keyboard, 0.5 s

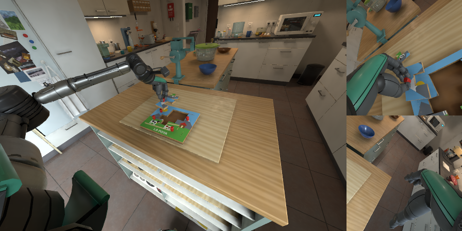R 314 -79 290, 0 100 0, 50 0 86, 96, tips 15 -12 123, 21 106 124, 4 106 125, -13 107 122, -28 104 102. L -80 294 511, -1 100 1, -43 0 -90, 5, tips 14 -37 124, 24 -58 126, 6 -57 125, -11 -42 56, -22 -42 51. Base. Head 31 30. Camera 381, -6 62 78, 100 9 0

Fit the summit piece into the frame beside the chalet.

L> d45 f1 s28 e48 x5
